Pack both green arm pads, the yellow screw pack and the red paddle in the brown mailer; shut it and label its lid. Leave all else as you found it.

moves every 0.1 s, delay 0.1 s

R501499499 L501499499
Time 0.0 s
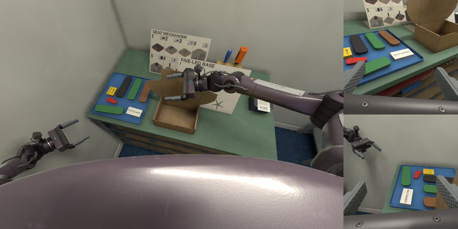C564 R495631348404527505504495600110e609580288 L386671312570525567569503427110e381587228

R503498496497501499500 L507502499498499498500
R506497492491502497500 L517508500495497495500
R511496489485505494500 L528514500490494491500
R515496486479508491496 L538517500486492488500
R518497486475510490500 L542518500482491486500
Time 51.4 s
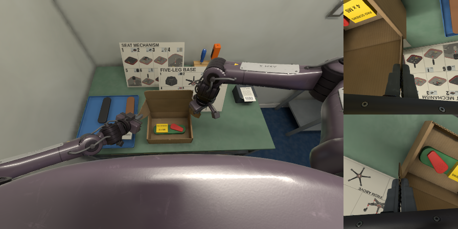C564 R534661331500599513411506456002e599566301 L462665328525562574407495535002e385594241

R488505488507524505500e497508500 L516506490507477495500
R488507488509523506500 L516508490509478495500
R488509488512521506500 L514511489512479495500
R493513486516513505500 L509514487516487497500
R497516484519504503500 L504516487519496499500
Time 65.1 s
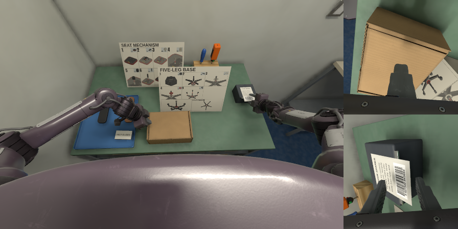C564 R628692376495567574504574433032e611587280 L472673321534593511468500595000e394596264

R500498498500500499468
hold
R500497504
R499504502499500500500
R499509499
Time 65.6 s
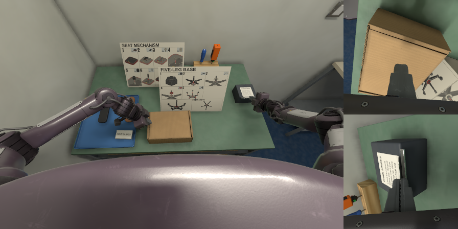C564 R629690378496565576504576435000e612586282 L472673322534593511468500595000e395596266

R499505500
R499500501
R499494503
R499489505
R499482507
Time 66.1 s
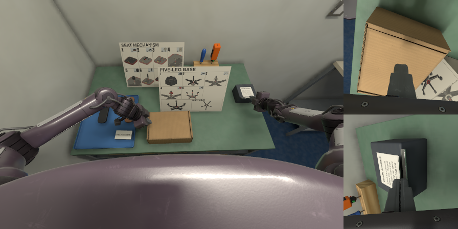C564 R628687378496567574504575433000e613582280 L472673322534593511468500595000e394596264

R497479505
R498475507
R499472509
R499470508
R499469505e508479498
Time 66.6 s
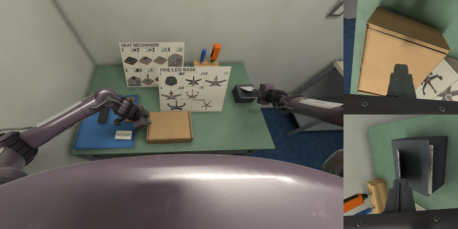C564 R628674382496567574504574433000e619572279 L472673321534593511468500595000e394596264

R499471502e507480498
R499476501
R498486500
hold
hold
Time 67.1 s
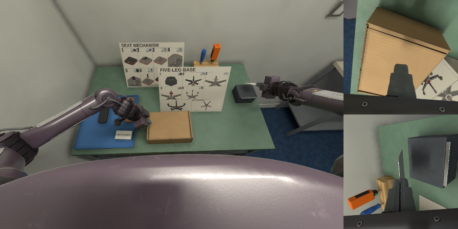C564 R628665383496567574504574433000e622565277 L472673321534593511468500595000e394596264

hold
R491493490
R481486480e513491479
R467482471499499500500
R454482466498495499500
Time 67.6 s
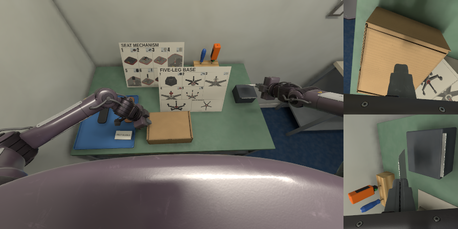C564 R622661378496567574504574433000e625563271 L472673321534593511468500595000e393596263

R445485467497488499500
R440490469495481499500
R437494471494476499500
R435497472494472500500
R434498473495470501500
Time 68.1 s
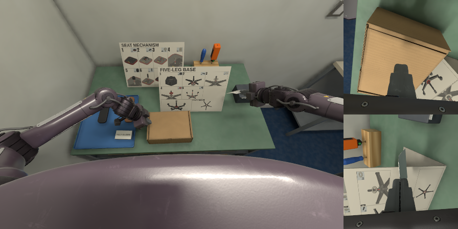C564 R591655360475573564527568432000e630558260 L472673322534593511468500595000e394596264

R434498473497468502500e496498514
R434499474498467503500e493498522
R436500475500468504500e490500528
R435501476501469506500e487504531
R434502476502470507500
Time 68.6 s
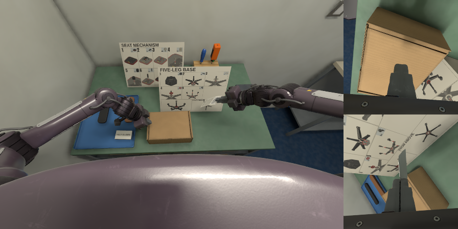C564 R552655345438572532560570461000e626557271 L472673322534593511468500595000e394596264

R434502476504472508500
R435502477504475509500
R436504476504478509500
R437505477504480508500e471516533
R439507478504484507500e469516531
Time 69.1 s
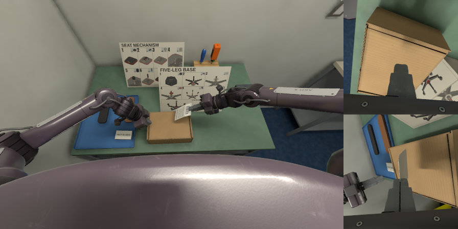C564 R517658331419559502559581495000e614565288 L472673321534593511468500595000e394596264

R444510480503489505500e469519526
R459516484502495503500e475520517
R477521491501499501500
R494527495500500498500
R504529498500501497500
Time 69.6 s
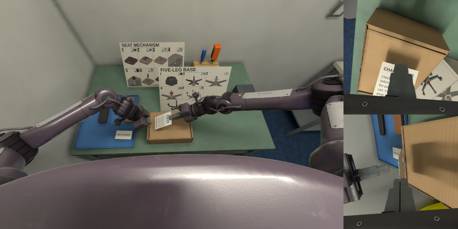C564 R499668324417555495555583503000e602574296 L472673321534593511468500595000e394596264

R509527500500501495500
R510523500501500494500
R509519499501500494500
R507516499500500494500
R504509499
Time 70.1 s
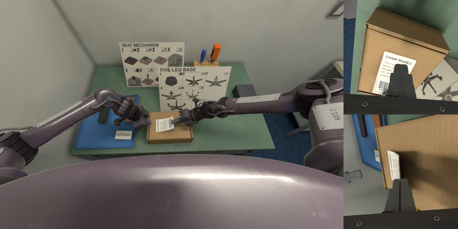C564 R503681325423563495563577504000e598578297 L472673321534593511468500595000e394596264

hold
hold
hold
hold
hold
R502499499
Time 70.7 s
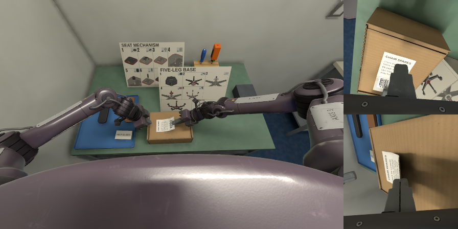C564 R503681325423564495564577504000e598578297 L472673321534593511468500595000e394596264

hold
hold
hold
L511505499
L522512499
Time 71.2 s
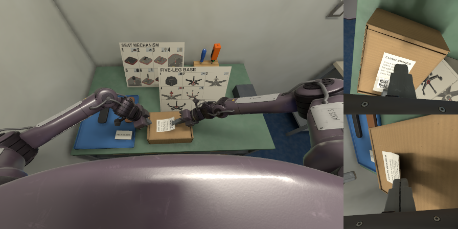C564 R503681325423564495564577504000e598578297 L474674322534593511468500595000e395597265

L531518500
L534521501
L524523500
L512522499
L503517499
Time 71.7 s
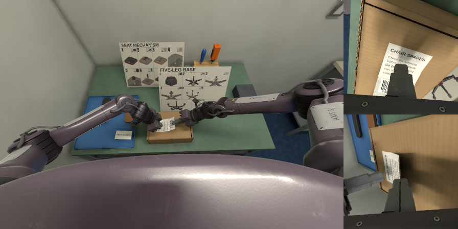C564 R503681324423564495564577504000e598578297 L487686322534594511468500595000e406605268

R500499498500500500514 L500512499
L500506499
hold
hold
hold
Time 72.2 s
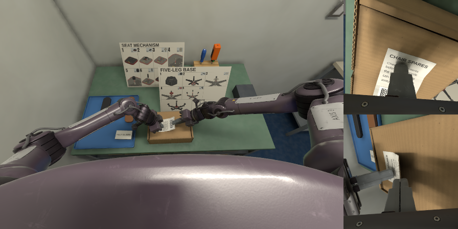C564 R503681325423564496564577504008e598579297 L488689323534593511468500595000e407606268

hold
R501498499500500500500 L500501499
R507493500 L500496499
R514487500500500500504 L503491499
R520481500 L511492500
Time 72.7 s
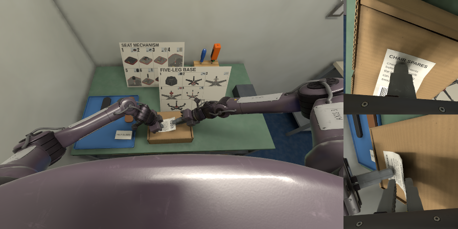C564 R507679325423564496564577504018e601576296 L488687322534593511468500595000e407605268

R526476500500500500514 L518498499
R532470501 L513505498
R536464502500500501513 L504508499
R536464502 L499506499
R532467502500499500505 L499501499
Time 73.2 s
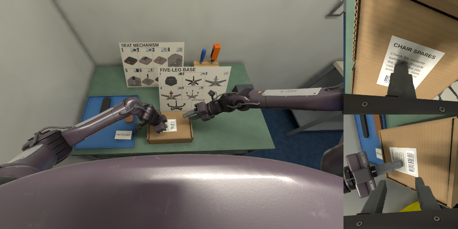C564 R522664326423563496563577504045e612566289 L493688322534593511468500595000e410607270

R524474502 L500496499
R516483501 L502491499
R508492500 L511492501
L518498500e514501510
L512505499
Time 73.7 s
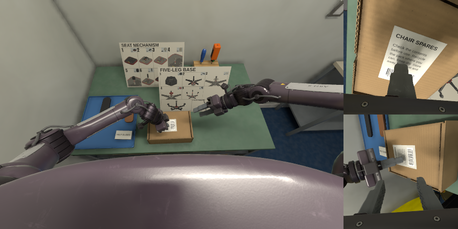C564 R532654327423564495564577504050e620558282 L498686323534593511468500595000e413607272

L503509499
L499507498
L499501498
R499499499 L500496498
L502491499
